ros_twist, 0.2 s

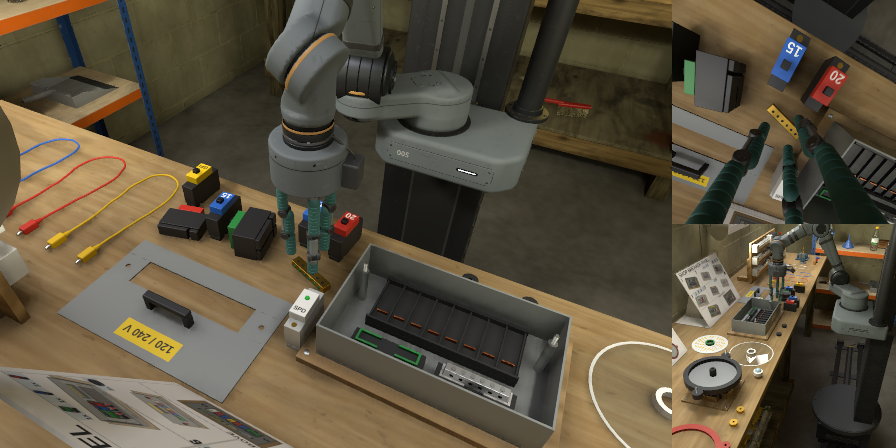R 495 -51 899, 0 0 -100, -93 36 0, 44. Camera 933 198 1401, -68 -32 -66, -45 89 3

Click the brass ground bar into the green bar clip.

twist: {linear: {x: 0.010, y: -0.005, z: -0.072}, angular: {x: 0.00, y: 0.00, z: 0.00}}
gripper: {position: 0.044}
